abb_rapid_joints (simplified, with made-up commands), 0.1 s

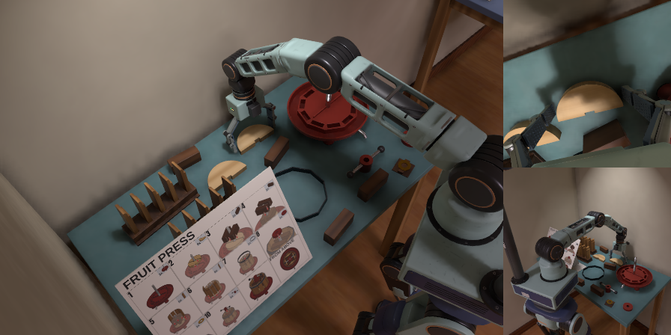R joints 14 77 -1 50 3 61 6, 634 -151 787, -12 5 -99, -38 -93 0, 138. Torso joints 422. Base. Camera 132 596 1919, 33 -47 -82, -87 -49 -7
MoveAbsJ [14.0,76.9,-1.3,49.6,2.9,61.2,6.3], v10, fine, tool0;
g_MoveTo 138.0;
Set_torso [422.5];
Set_base [0.0,0.0,0.0];

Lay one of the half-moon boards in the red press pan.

MoveAbsJ [14.0,76.7,-1.3,50.0,2.9,60.8,6.3], v20, fine, tool0;
